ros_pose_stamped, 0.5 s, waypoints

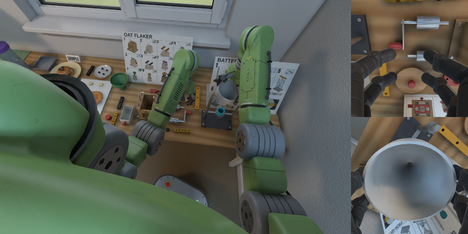R 582 6 1009, 1 0 -100, 53 85 0, 105, tips 19 -61 147, 18 59 147, -18 60 147, -18 -60 147. L 500 197 915, 0 0 -100, -34 94 0, 35, tips 18 26 147, 18 -26 147, -18 -25 147, -18 26 146. Base. Head 27 62. Camera 91 30 1563, 42 21 -88, 46 -89 0
right_pose: {position: {x: 0.5823, y: 0.0057, z: 1.0088}, orientation: {x: 0.278, y: 0.961, z: 0.001, w: 0.003}}
right_gripper: {position: 0.1048}
right_thumb: {thumb_x: 0.0186, thumb_y: -0.0614, thumb_z: 0.1471}
right_index: {index_x: 0.0184, index_y: 0.0594, index_z: 0.1471}
right_middle: {middle_x: -0.0184, middle_y: 0.0602, middle_z: 0.1472}
right_ring: {ring_x: -0.0184, ring_y: -0.0597, ring_z: 0.1473}
left_pose: {position: {x: 0.5002, y: 0.1970, z: 0.9146}, orientation: {x: -0.171, y: 0.985, z: -0.001, w: 0.001}}
left_gripper: {position: 0.0351}
left_thumb: {thumb_x: 0.0184, thumb_y: 0.0255, thumb_z: 0.1467}
left_index: {index_x: 0.0184, index_y: -0.0256, index_z: 0.1467}
left_middle: {middle_x: -0.0184, middle_y: -0.0254, middle_z: 0.1465}
left_ring: {ring_x: -0.0184, ring_y: 0.0258, ring_z: 0.1464}
base: {forward: 0.0000, left: 0.0000, turn_left: 0.000}
head: {pan: 0.475, tilt: 1.082}

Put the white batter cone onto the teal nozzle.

right_pose: {position: {x: 0.5671, y: 0.0018, z: 0.9873}, orientation: {x: 0.277, y: 0.961, z: 0.000, w: 0.001}}
right_gripper: {position: 0.0899}
right_thumb: {thumb_x: 0.0184, thumb_y: -0.0502, thumb_z: 0.1484}
right_index: {index_x: 0.0184, index_y: 0.0421, index_z: 0.1488}
right_middle: {middle_x: -0.0184, middle_y: 0.0425, middle_z: 0.1489}
right_ring: {ring_x: -0.0184, ring_y: -0.0418, ring_z: 0.1489}
left_pose: {position: {x: 0.5003, y: 0.1970, z: 0.9145}, orientation: {x: -0.171, y: 0.985, z: 0.000, w: 0.001}}
left_gripper: {position: 0.0355}
left_thumb: {thumb_x: 0.0184, thumb_y: 0.0258, thumb_z: 0.1468}
left_index: {index_x: 0.0184, index_y: -0.0256, index_z: 0.1466}
left_middle: {middle_x: -0.0184, middle_y: -0.0258, middle_z: 0.1466}
left_ring: {ring_x: -0.0184, ring_y: 0.0261, ring_z: 0.1465}
